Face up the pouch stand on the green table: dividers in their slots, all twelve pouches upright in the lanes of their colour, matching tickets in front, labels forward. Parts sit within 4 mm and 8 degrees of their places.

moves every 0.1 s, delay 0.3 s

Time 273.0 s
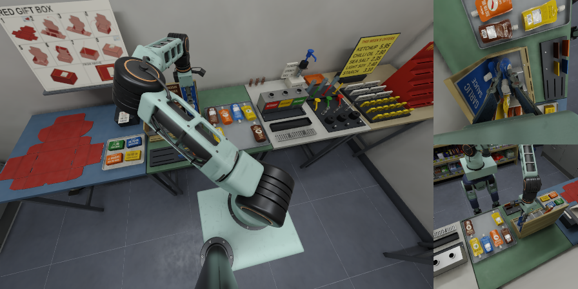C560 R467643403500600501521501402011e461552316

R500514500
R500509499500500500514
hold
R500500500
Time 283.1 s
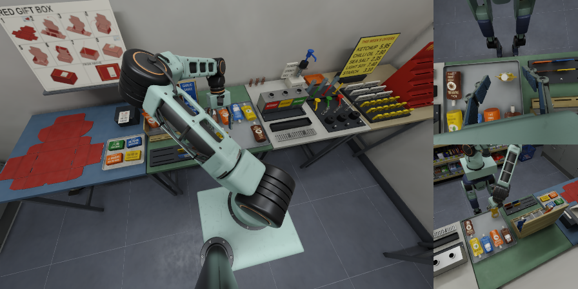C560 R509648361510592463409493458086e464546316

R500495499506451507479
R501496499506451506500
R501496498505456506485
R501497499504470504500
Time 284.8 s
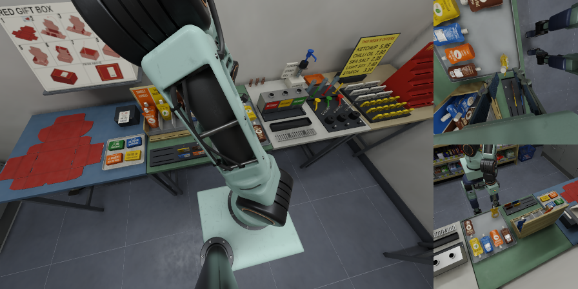C560 R509640359500600499527499404040e487512297

R500533502
R500534501
R500530500
R500524500
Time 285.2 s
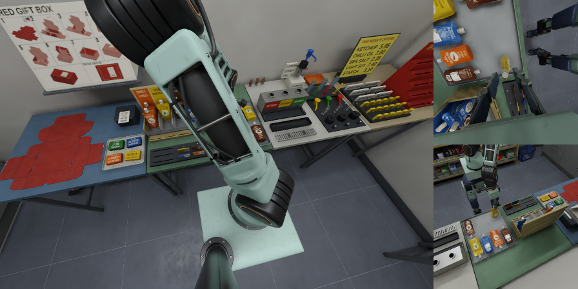C560 R510650360500600499525499403040e484516304

R500515500
R500507500
R500502499
hold
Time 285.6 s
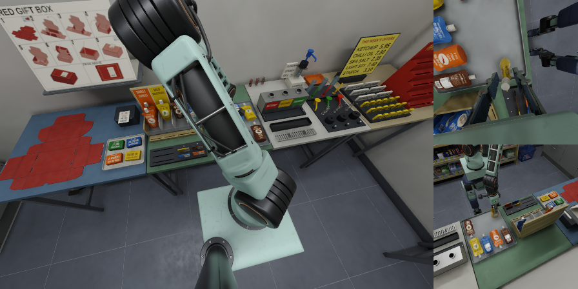C560 R510662360500600499525499403040e482523313

R500500500
R500500501500500500470
hold
R500500500
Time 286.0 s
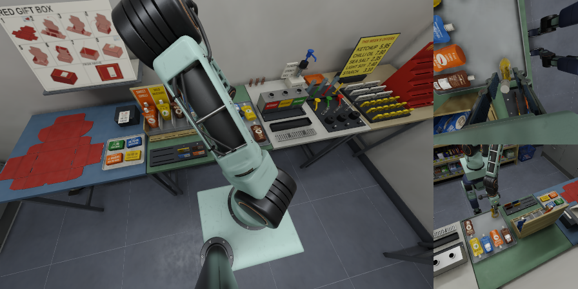C560 R510663360500600499525499403040e482524314

hold
hold
hold
R500499500
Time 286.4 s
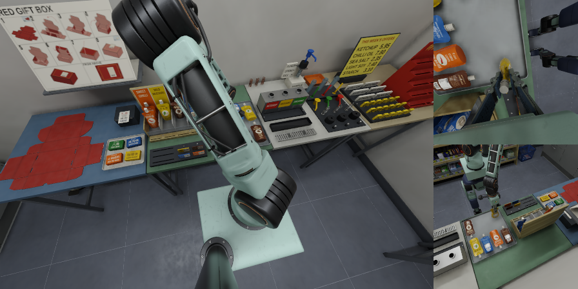C560 R510663360500600499525499403013e482524314

R500496500
R500492500
R500482499
R500472499
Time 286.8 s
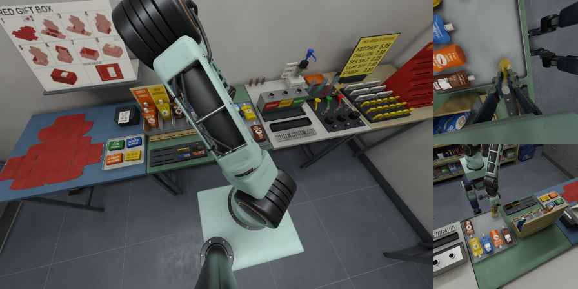C560 R510663360500600499525499403011e482524314

R497461501
R491454503
R480458507
R469469510500501500500
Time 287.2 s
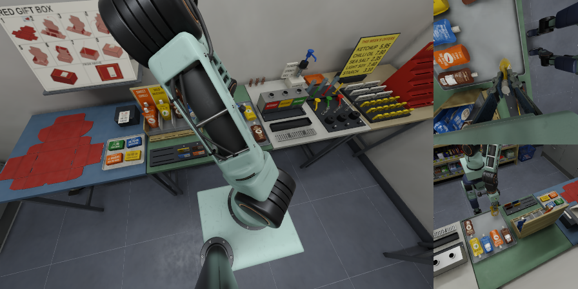C560 R510654360500600499525499403011e483520309

R458485515
R449495518
R447500518
R446500518
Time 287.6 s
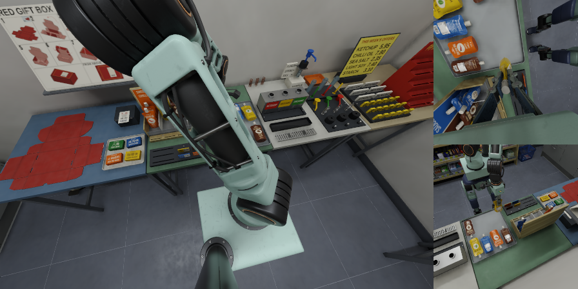C560 R499638364500600500524500403011e483514297

R447500518501501501500
R448500518
R447500518501501501500
R446500519
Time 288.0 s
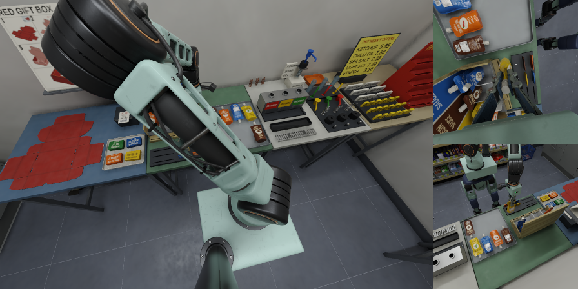C560 R476638372501600499524499403011e472522297

R447500518
R449499518
R449499519501501501500
R453499520
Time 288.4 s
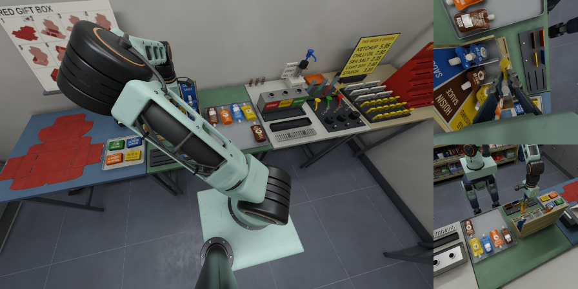C560 R453638380501600500523500403011e464532299

R464499519
R476499518
R488499513
R495499508
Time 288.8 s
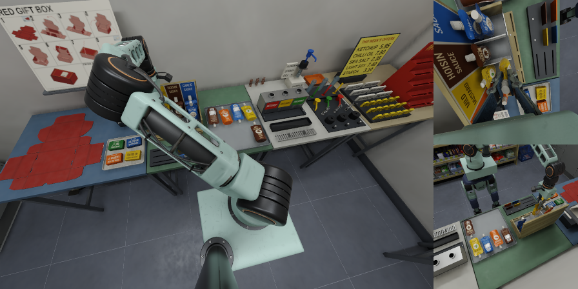C560 R432638389501600500522500402011e459545306

R498499504
hold
hold
hold
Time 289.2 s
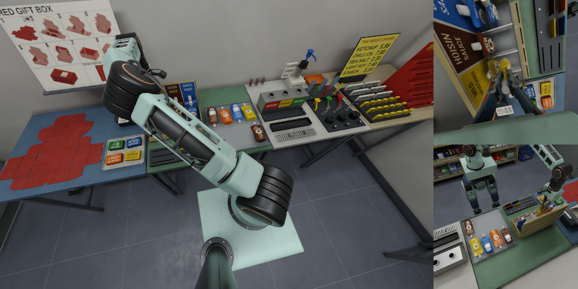C560 R426638394501600501522500402011e458552313

hold
hold
hold
hold
